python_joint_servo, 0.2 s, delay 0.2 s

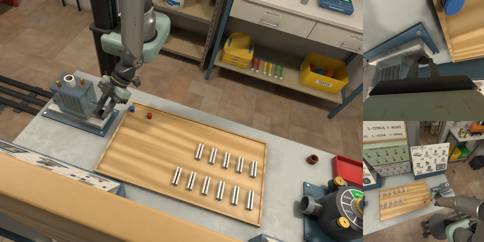R joints 69 29 -2 137 -122 33 -17, 84 -461 57, -29 -61 -73, 90 -43 0, 26. Torso joints 576. Base. Camera 421 -898 757, -6 59 -81, 95 28 13
arm.servo_j([1.208, 0.504, -0.040, 2.390, -2.134, 0.576, -0.299])
arm.gripper.move(0.026)
torso.move(0.576)
base.move(0.000, 0.000, 0.000)

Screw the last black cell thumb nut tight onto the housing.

arm.servo_j([1.152, 0.518, -0.065, 2.353, -1.940, 0.585, -0.363])
arm.gripper.move(0.000)
